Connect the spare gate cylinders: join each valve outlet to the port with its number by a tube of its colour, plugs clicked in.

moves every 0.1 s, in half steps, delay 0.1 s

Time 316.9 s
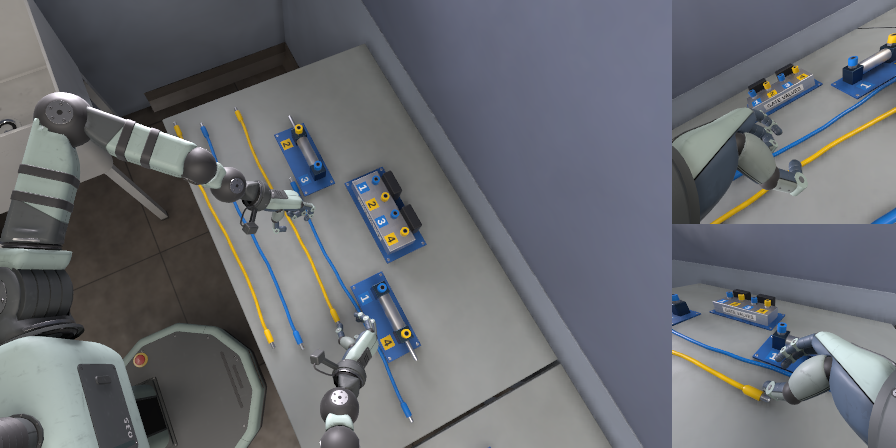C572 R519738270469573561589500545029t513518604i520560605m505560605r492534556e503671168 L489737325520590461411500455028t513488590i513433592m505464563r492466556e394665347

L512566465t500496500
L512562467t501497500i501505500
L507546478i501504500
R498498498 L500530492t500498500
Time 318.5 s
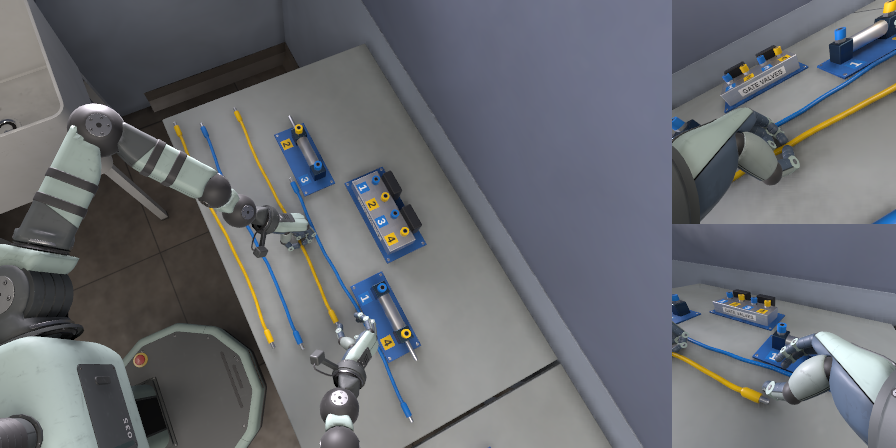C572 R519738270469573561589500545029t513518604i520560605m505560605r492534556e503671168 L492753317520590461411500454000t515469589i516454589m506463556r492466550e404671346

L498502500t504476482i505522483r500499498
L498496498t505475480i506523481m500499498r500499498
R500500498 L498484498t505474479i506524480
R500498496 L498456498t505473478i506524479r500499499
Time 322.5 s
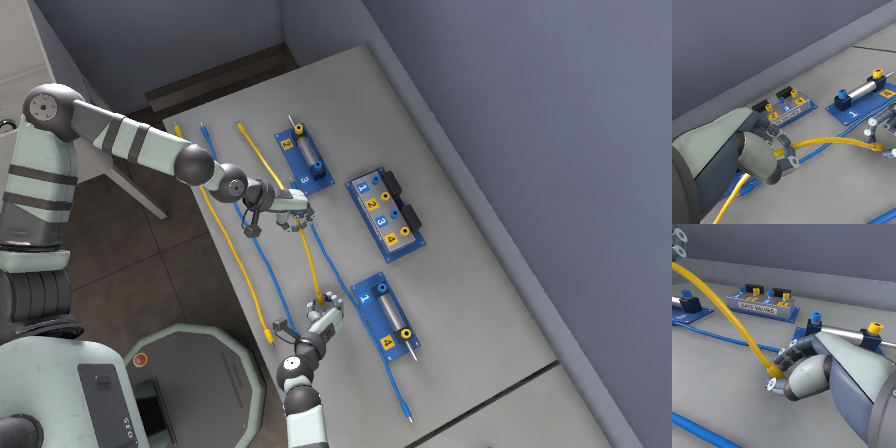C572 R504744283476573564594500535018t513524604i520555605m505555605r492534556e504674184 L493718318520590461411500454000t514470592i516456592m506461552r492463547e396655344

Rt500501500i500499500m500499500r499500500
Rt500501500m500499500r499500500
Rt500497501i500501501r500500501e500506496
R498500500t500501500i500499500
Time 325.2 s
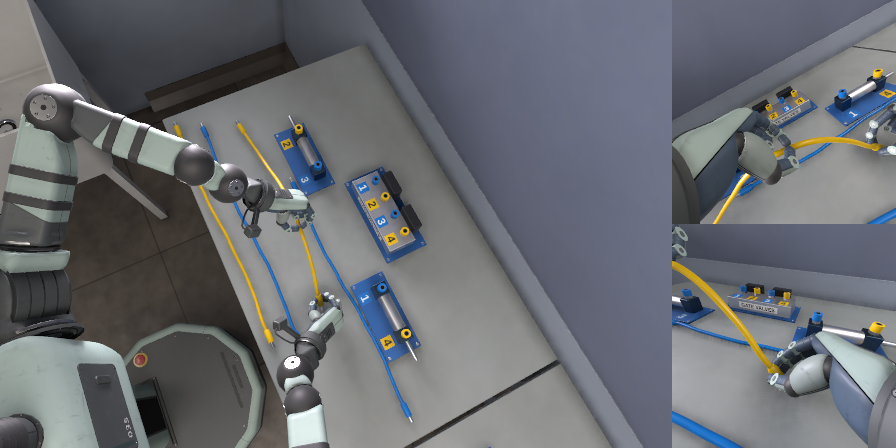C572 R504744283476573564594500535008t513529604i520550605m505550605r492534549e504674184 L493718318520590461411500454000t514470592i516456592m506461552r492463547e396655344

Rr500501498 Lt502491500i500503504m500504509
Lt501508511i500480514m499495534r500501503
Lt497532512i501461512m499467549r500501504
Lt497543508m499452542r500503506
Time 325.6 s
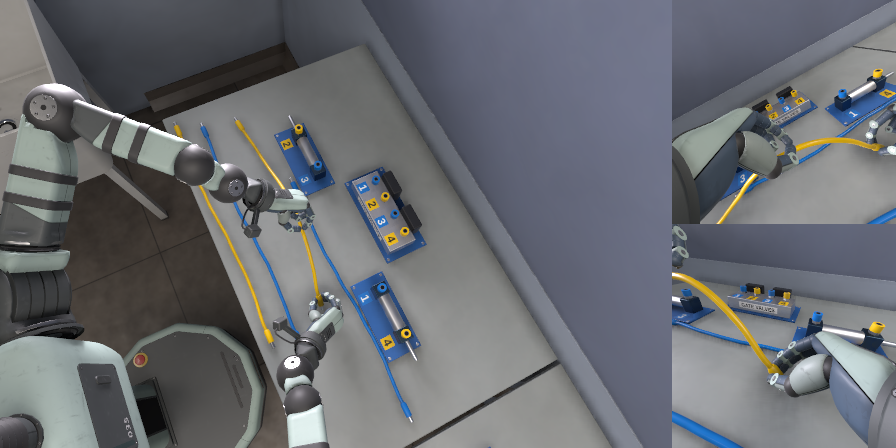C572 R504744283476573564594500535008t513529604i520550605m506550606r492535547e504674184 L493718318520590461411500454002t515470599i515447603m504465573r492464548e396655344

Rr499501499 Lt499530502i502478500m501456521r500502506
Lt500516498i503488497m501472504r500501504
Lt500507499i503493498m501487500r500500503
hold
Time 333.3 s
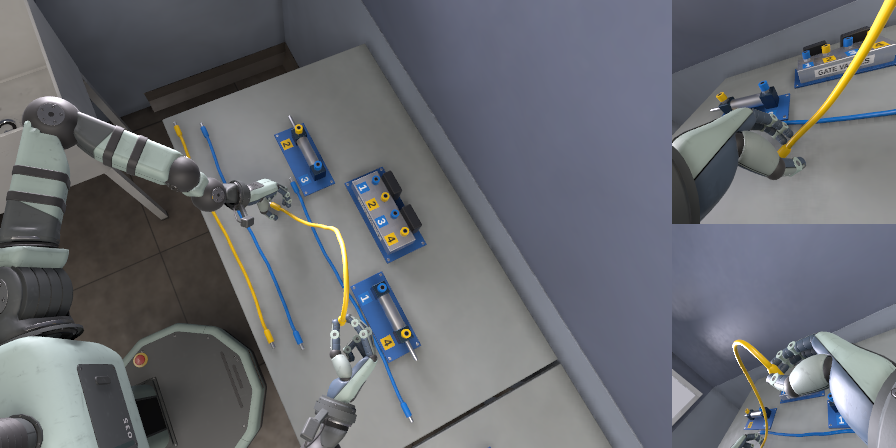C572 R511676265466503594594500534008t513529604i521550606m506549606r491536546e494669143 L479746338538588472442500419030t513482605i520440605m505440605r492466556e386671349

hold
hold
hold
hold
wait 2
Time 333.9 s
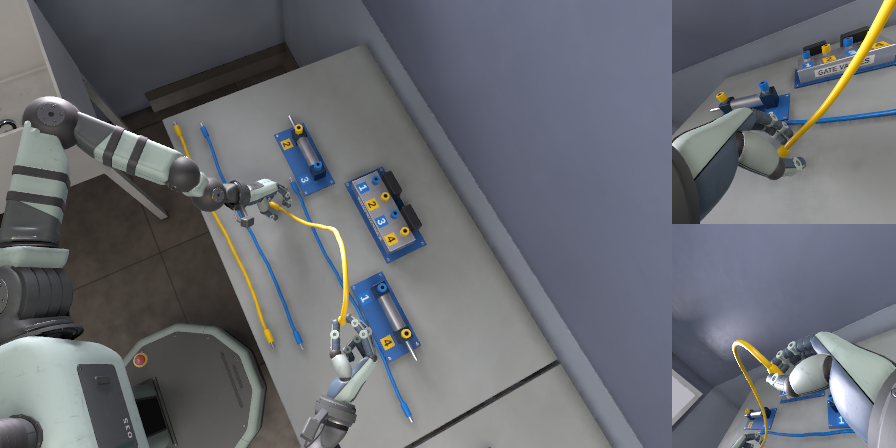C572 R511676265466503594594500534008t513529604i521550606m506549606r491536546e494669143 L479746338538588472442500419030t513482605i520440605m505440605r492466556e386671349

L490496503498498498500
L484494507496498496500
L486494505498500496500
hold
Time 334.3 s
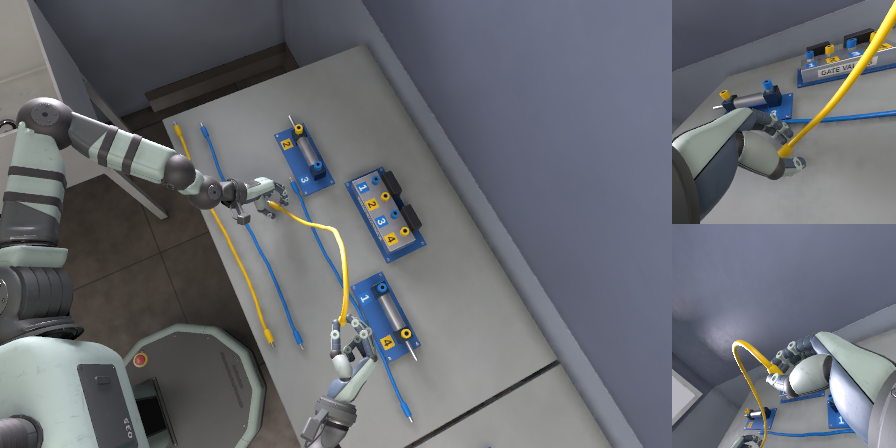C572 R511676265466503594594500534008t513529604i521550606m506549606r491536546e494669143 L477746339540587471442499418030t513482605i520440605m505440605r492466556e383672349

hold
hold
hold
hold
hold
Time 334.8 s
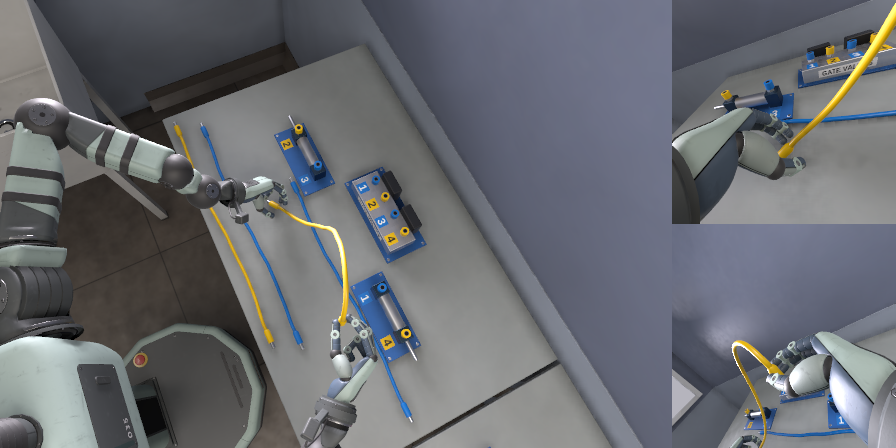C572 R511676265466503594594500534008t513529604i521550606m506549606r491536546e494669143 L477745339540587471442500418030t513482605i520440605m505440605r492466556e381672349

hold
hold
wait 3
Rt503520492i497489496m499490496
hold
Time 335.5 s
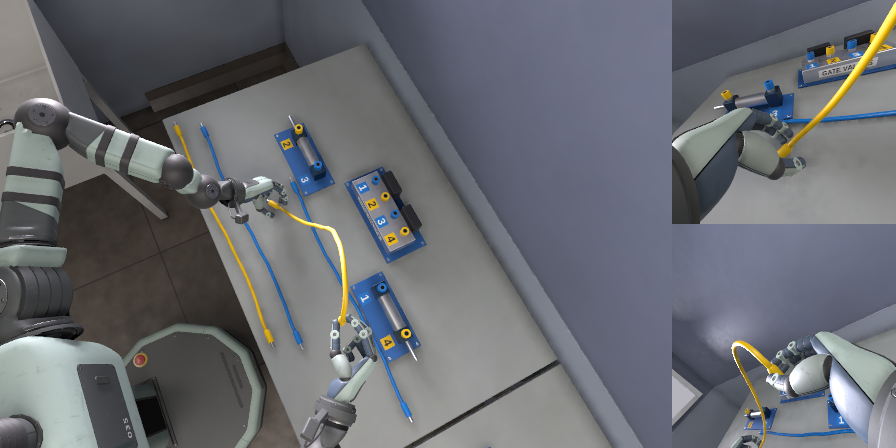C572 R511676265466503594594500534008t513529604i521550606m506549606r491536546e494669143 L477745339540587471442500418030t513482605i520440605m505440605r492466556e381672349

hold
hold
hold
hold
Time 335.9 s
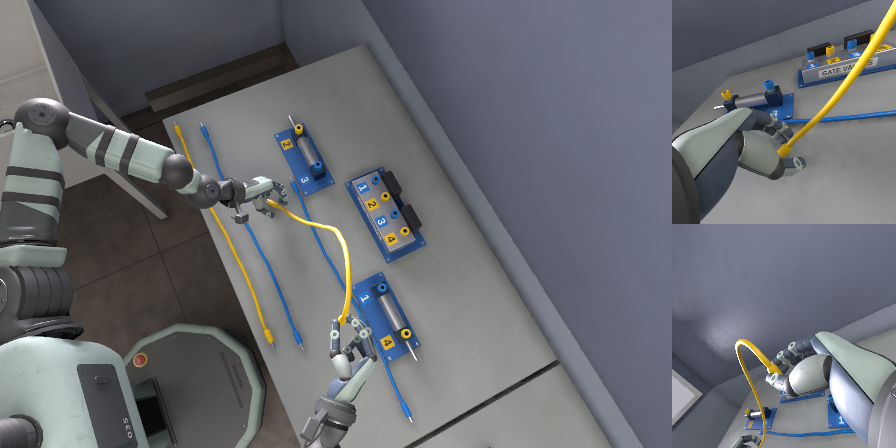C572 R511676265466503594594500534008t514529604i520550606m505549606r491536546e494669143 L477745339540587471442500418030t513482605i520440605m505440605r492466556e381672349

hold
hold
Rt500520492m500492496 L492498504
L487498509
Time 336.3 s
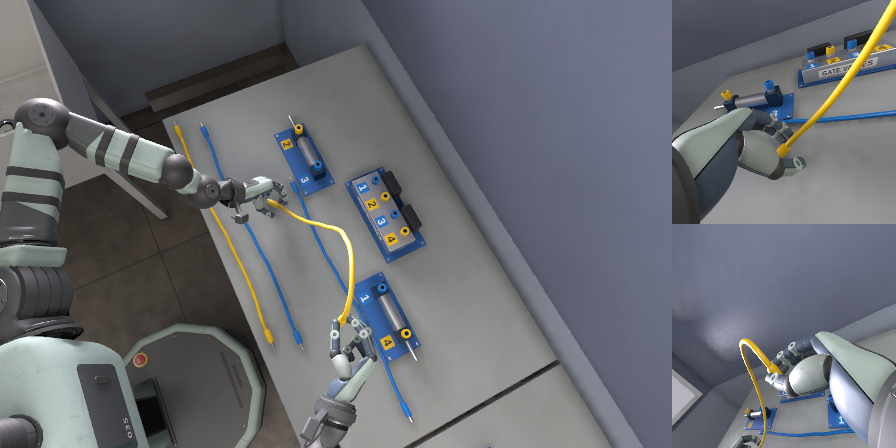C572 R511676265466503594594500534008t515529604i520550606m505548606r491536546e494669143 L477745339540587471442500418030t513482605i520440605m505440605r492466556e381672349

hold
L496500502
hold
hold
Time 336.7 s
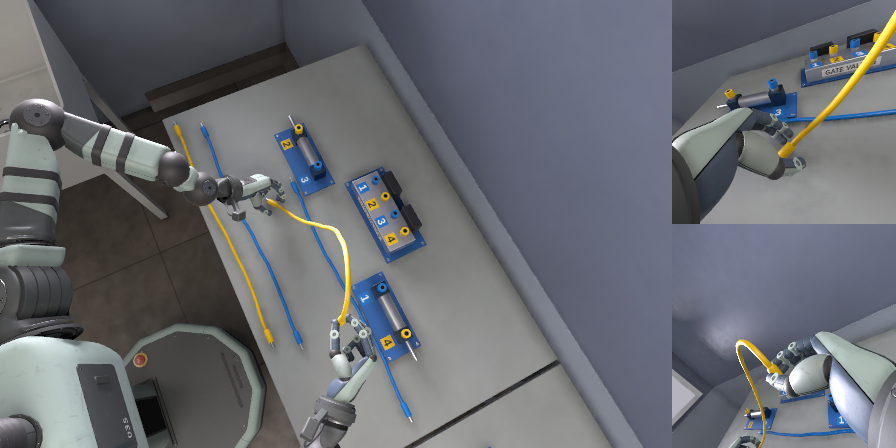C572 R511676265466503594594500534008t514529604i520550606m506549606r491536546e494669143 L475745341540587471442500418030t513482605i520440605m505440605r492466556e379673349

L498498498
hold
hold
L498498498
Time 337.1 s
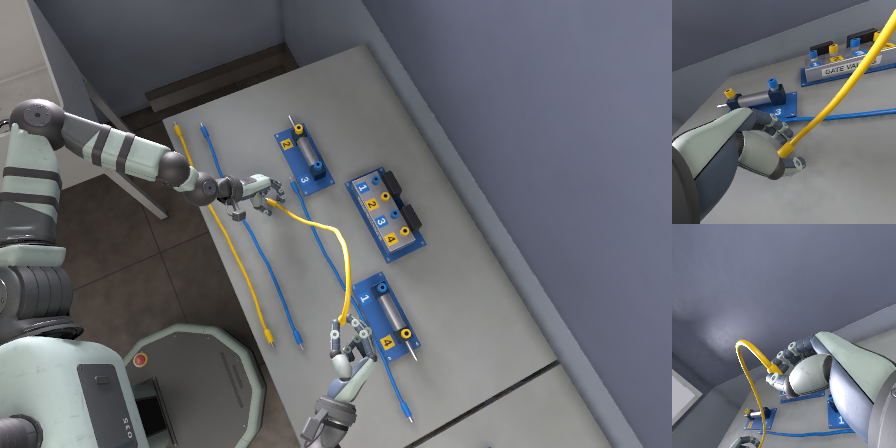C572 R511676265466503594594500534008t514529604i520550606m506549606r491536546e494669143 L475745341540587471442500418030t513482605i520440605m505440605r492466556e379673349

hold
L498498498
hold
L498498498
hold
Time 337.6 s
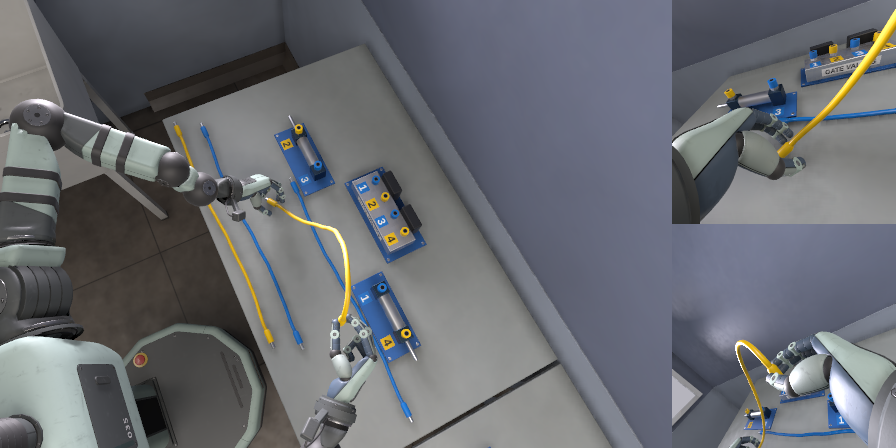C572 R511676265466503594594500534008t514529604i520550606m506549606r491536546e494669143 L475745340540587471442500418030t513482605i520440605m505440605r492466556e379673349

hold
hold
Rt499520492
hold
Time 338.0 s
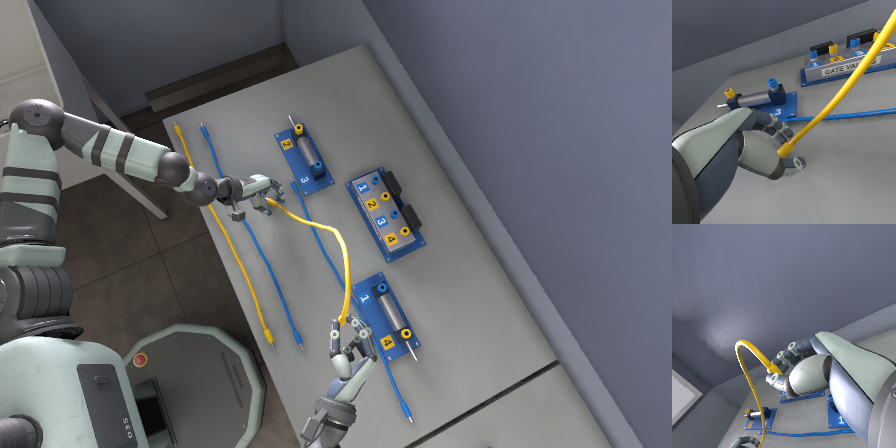C572 R511676265466503594594500534008t514529604i520550606m506549606r491536546e494669143 L475745340540587471442500418030t513482605i520440605m505440605r492466556e379673349

hold
hold
hold
L492492506
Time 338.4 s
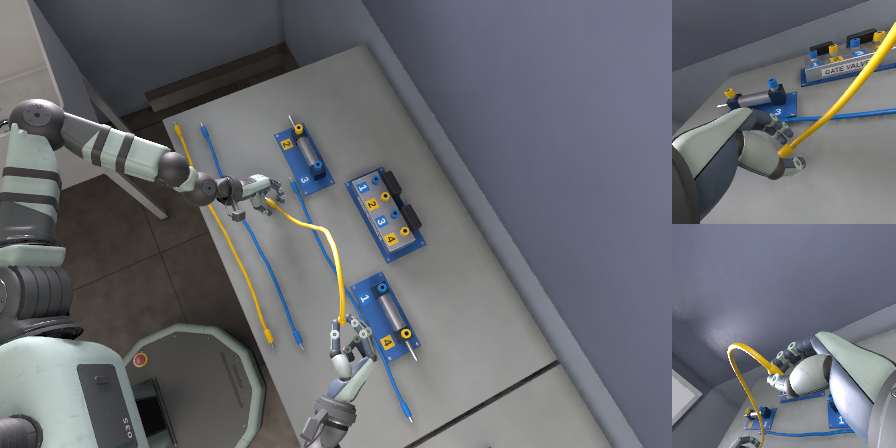C572 R511676265466503594594500534008t512529604i520549606m506550606r491536546e494669143 L475745340540587471442500418030t513482605i520440605m505440605r492466556e379673349

L479480519
L462466530
L449454541500500502500
Rt503519492i499490496m499489495 L449454543
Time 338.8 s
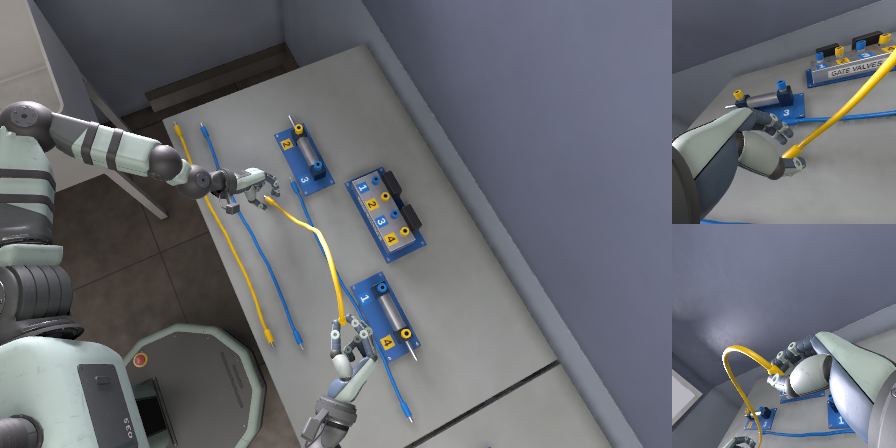C572 R511676265466503594594500534008t511529604i520549606m506550606r491536546e494669143 L471742344540587471442500418030t513482605i520440605m505440605r492466556e372674348

L458460538
L473474524
L487488509502500500500
L498496500
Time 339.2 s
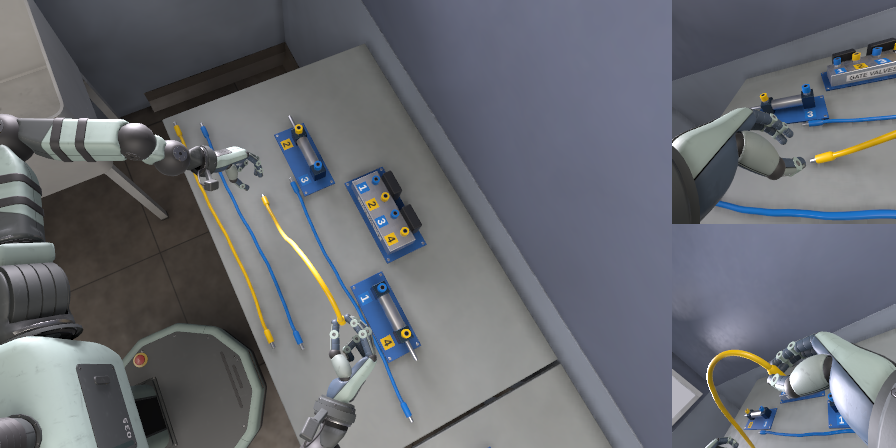C572 R511676265466503594594500534008t512529604i521549605m506550606r491536546e494669143 L462734352540587471442499419030t513482605i520440605m505440605r492466556e360680345

hold
hold
hold
Rt504520493m498489495
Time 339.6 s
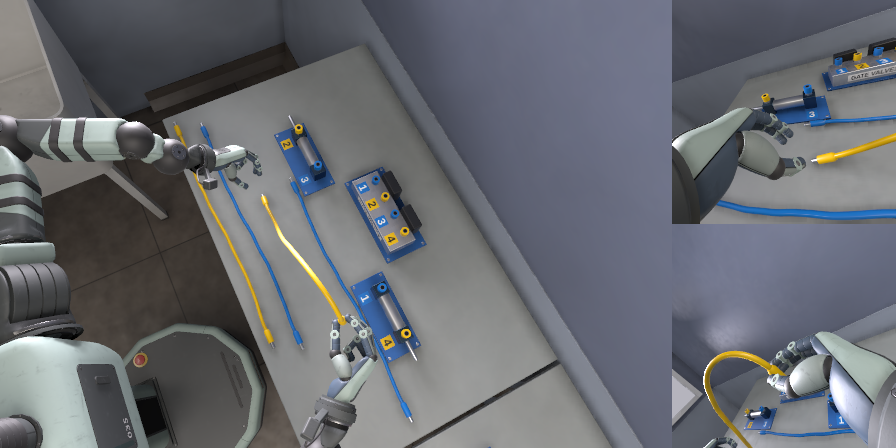C572 R511676265466503594594500534008t512529604i521549605m507550606r491536546e494669143 L462733353540587472442500418030t513482605i520440605m505440605r492466556e360680345

hold
hold
hold
hold
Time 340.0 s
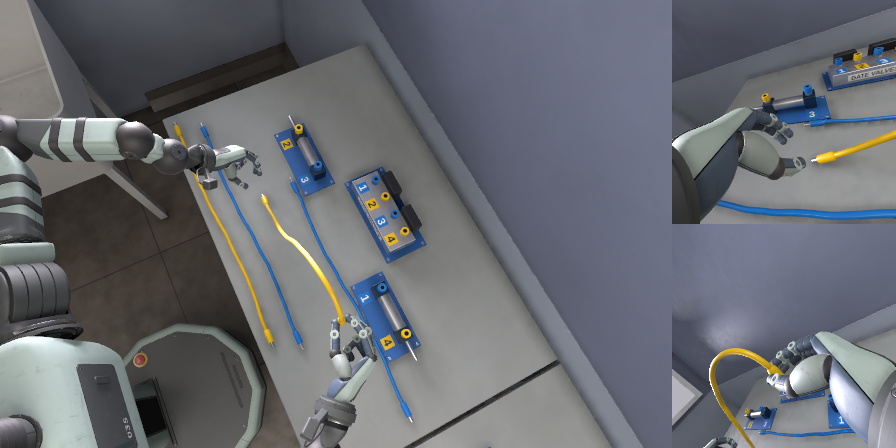C572 R511676265466503594594500534008t513529605i521549605m505549606r491536546e494669143 L462733353540587472442500418030t513482605i520440605m505440605r492466556e360680345

L504504496500514500500
Rt502521492i497489496 L508510494500530500500
L508514494502536500500
L508514492502534500500
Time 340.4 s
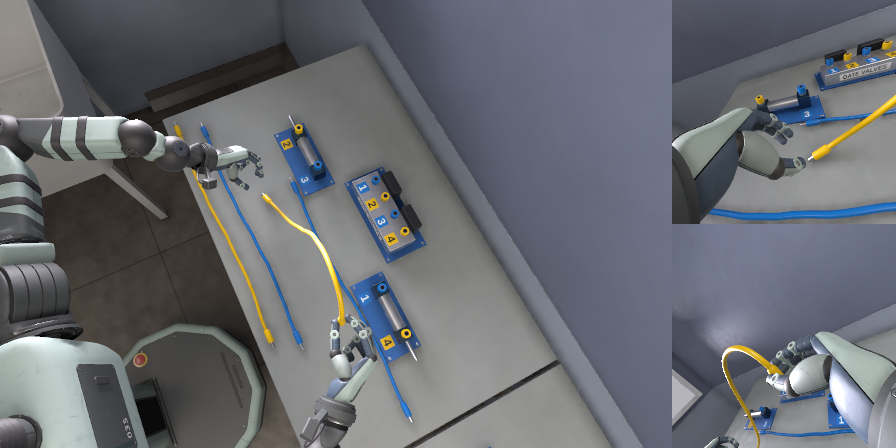C572 R511676265466503594594500534008t513529605i521549605m505549606r491536546e494669143 L463734352536587468434500425030t513482605i520440605m505440605r492466556e360680345

L510514493500534500500
L511514491500534500500
L511514491502534500500
L511514491502534500500
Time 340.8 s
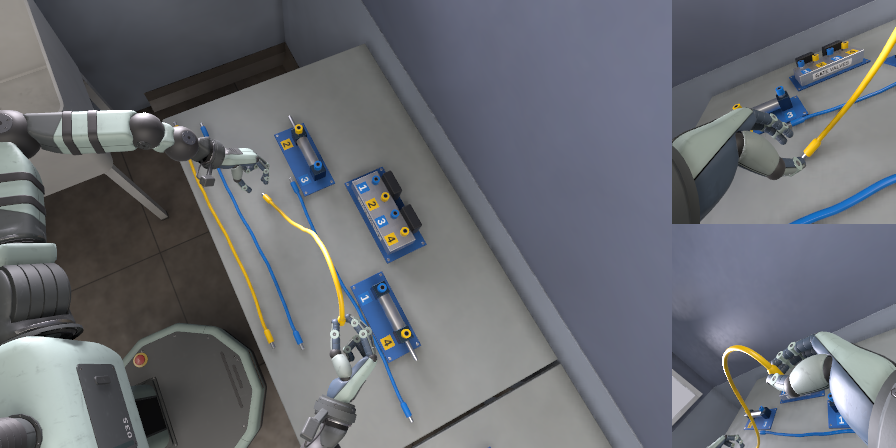C572 R511676265466503594594500534008t513529605i520549606m505549606r491536546e494669143 L465738350527588460417500445030t513482605i520440605m505440605r492466556e364677346

L513520485500532502500
L513524477500526502500
L514526471500516500500
L510524471
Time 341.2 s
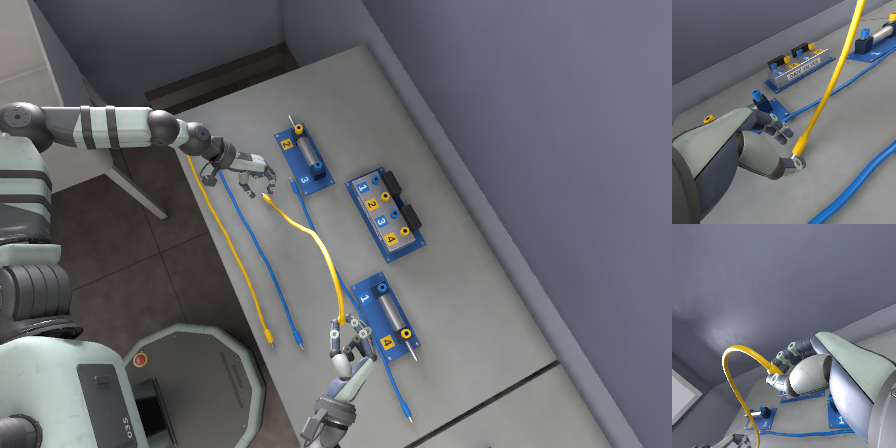C572 R511676265466504594594500534008t513529605i520549606m505549606r491536546e494669143 L468743347516588455406499466030t513482605i520440605m505440605r492466556e372674348

L503514478
hold
hold
hold
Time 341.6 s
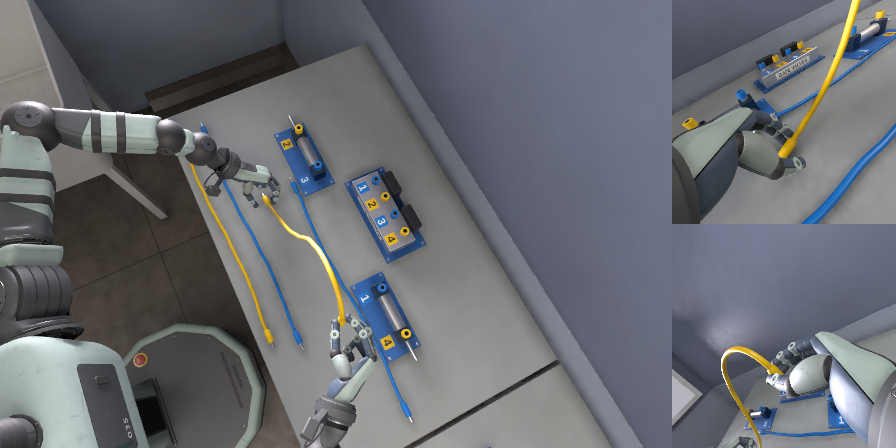C572 R511676265466503594594500534008t513529605i520549606m505549606r491536546e494669143 L469746343515588455405500468030t513482605i520440605m505440605r492466556e375674348

hold
hold
hold
hold
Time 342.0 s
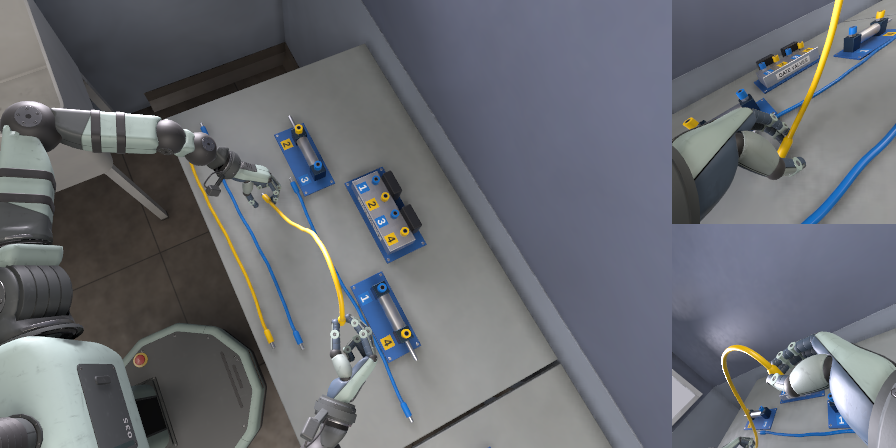C572 R511676265466503594594500534008t513529605i520549606m505549606r491536546e494669143 L469746343515588455405500468030t513482605i520440605m505440605r492466556e375674348

L502494504
L504490508498502498500
L504490506
L500496502500500500500
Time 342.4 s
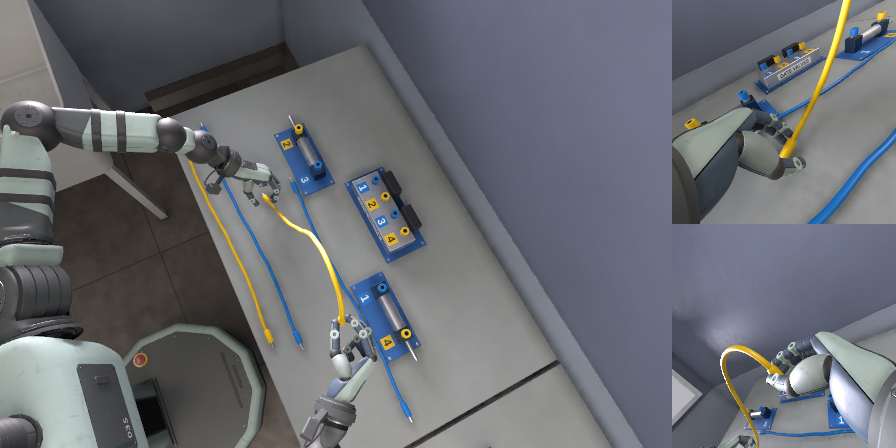C572 R511676265466503594594500534008t513529605i520549606m505549606r491536546e494669143 L470745344515588454405500468030t513482605i520440605m505440605r492466556e375674348

hold
hold
hold
hold
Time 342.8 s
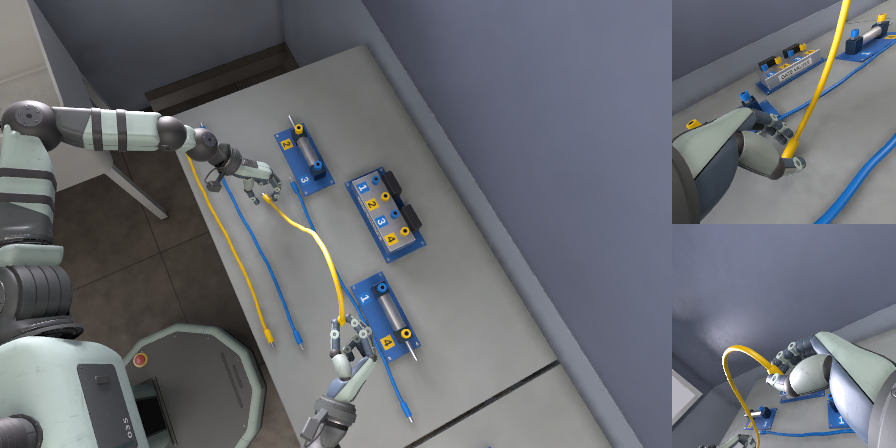C572 R511676265466503594594500534008t513529605i520549606m505549606r491536546e494669143 L470745345515588454405500468030t513482605i520440605m505440605r492466556e375674348

hold
hold
hold
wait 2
L498496502
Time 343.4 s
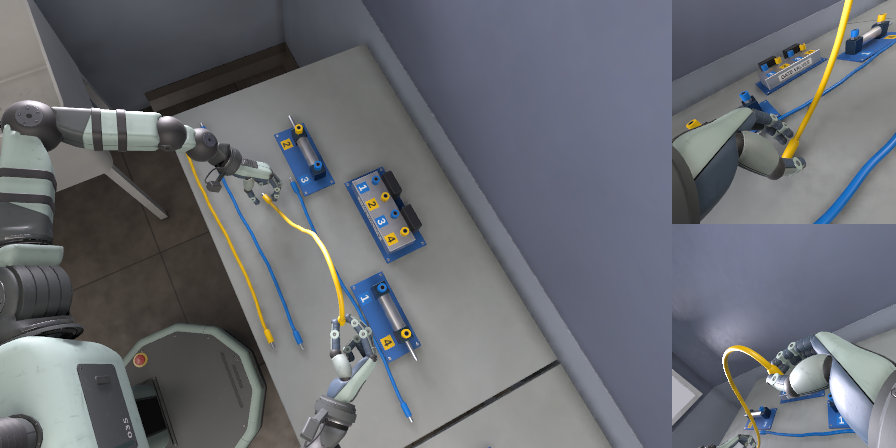C572 R511676265466503594594500534008t513529605i520549606m505549606r491536546e494669143 L470745345515588454405500468030t513482605i520440605m505440605r492466556e375674348

L495486518
L492474536498502500500
L489462553
L486454563498502498500
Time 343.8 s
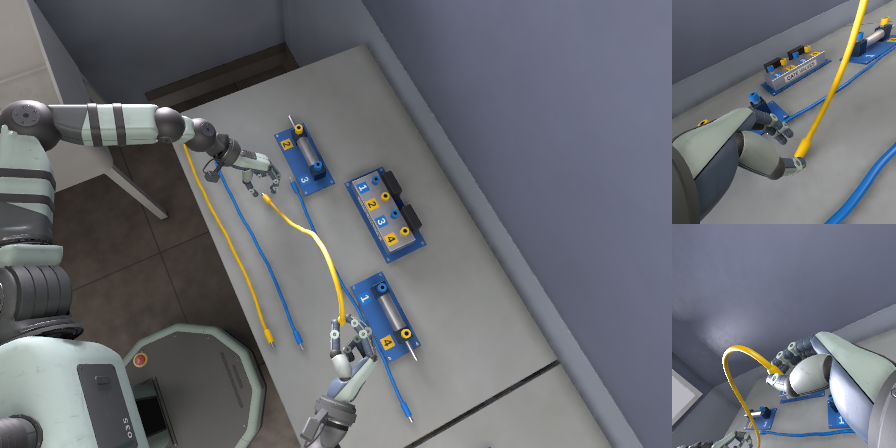C572 R511676265466503594594500534008t513529605i520549606m505549606r491536546e494669143 L469741350515587453405499469030t513482605i520440605m505440605r492466556e375673348

L486458559
L489466545
L495480524
hold
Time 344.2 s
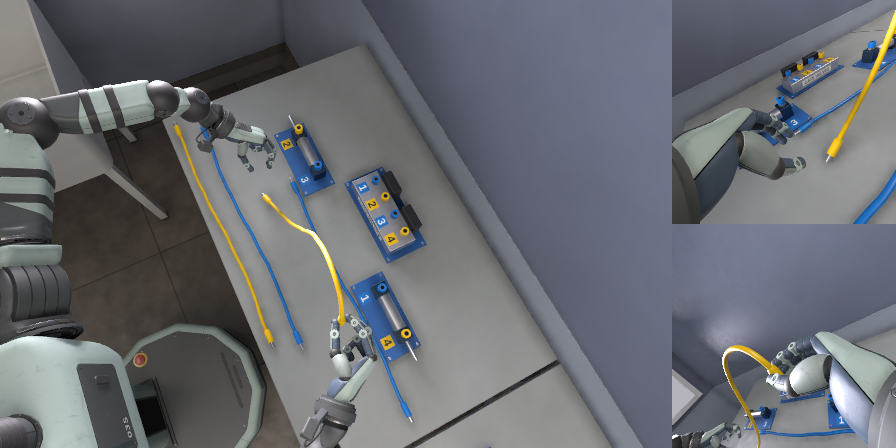C572 R511676265466503594594500534008t513529605i520549606m505549606r491536546e494669143 L467734362516587452405500469030t513482605i520440605m505440605r492466556e375671348

hold
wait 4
L500500498
hold
hold
